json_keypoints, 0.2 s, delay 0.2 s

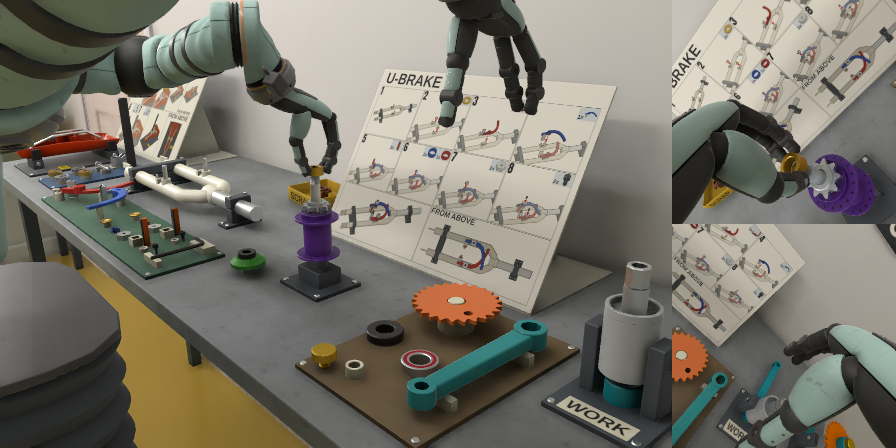R 451 -350 1112, 0 0 -100, 100 0 0, 81, tips 13 -10 103, 18 89 104, 3 90 105. L 489 -27 996, 0 0 -100, -100 -3 0, 17, tips 13 -25 104, 21 -53 105, 6 -55 106. Base. Camera 8 -720 1203, 56 76 -33, 80 -60 -4
{"right": {"points": [451.3, -350.0, 1231.5, 400.6, -350.0, 1111.7, 501.2, -349.9, 1111.4], "thumb": [12.6, -10.3, 103.3], "index": [17.8, 89.0, 104.3], "middle": [3.4, 89.6, 105.3]}, "left": {"points": [489.1, -27.3, 1116.2, 470.0, -27.7, 996.3, 507.2, -26.8, 996.1], "thumb": [13.0, -24.7, 104.2], "index": [20.5, -53.5, 105.4], "middle": [5.7, -55.4, 105.7]}, "base": [0.0, 0.0, 0.000]}

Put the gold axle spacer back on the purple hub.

{"right": {"points": [451.2, -349.9, 1231.6, 400.5, -349.8, 1111.8, 501.1, -349.8, 1111.4]}, "left": {"points": [488.5, -27.2, 1090.2, 477.0, -27.6, 970.2, 499.5, -27.0, 970.2], "thumb": [13.6, -33.4, 101.9], "index": [19.9, -49.8, 104.5], "middle": [5.5, -50.4, 104.2]}, "base": [-0.1, -0.1, 0.000]}
